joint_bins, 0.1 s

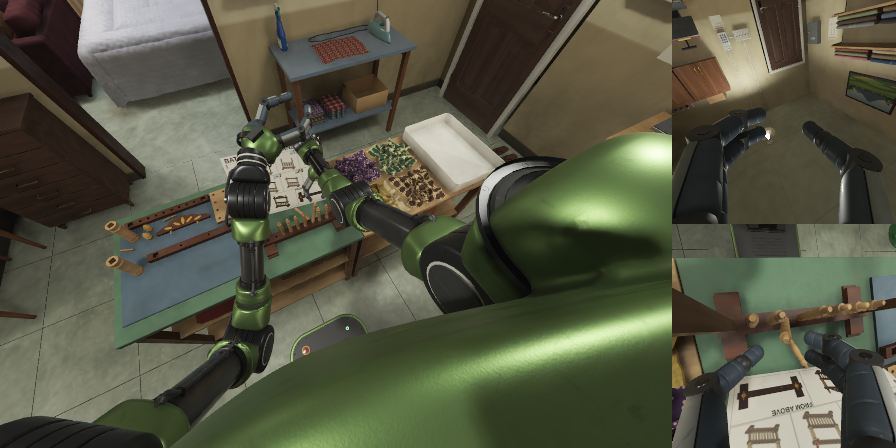R joints -2 44 42 -22 -103 -94, 636 -199 163, -30 31 -90, 8 95 30, 44, tips 0 -31 145, 12 30 147, -12 30 147. L joints -32 13 124 -14 -27 -83, 554 -154 631, 38 -90 23, 86 43 27, 39, tips 0 29 145, 12 -28 146, -12 -27 146. Torso joints 754. Base. Head -26 61. Camera 94 -29 942, 43 -21 -88, -43 -90 0

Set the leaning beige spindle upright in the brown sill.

127 128 126 128 130 130 68 128 128 128 128 128 128 128 128 128 128 128 128 128 128 128 80 128 128 128 128 128 128 128 128 128 128 128 128 128 128 128
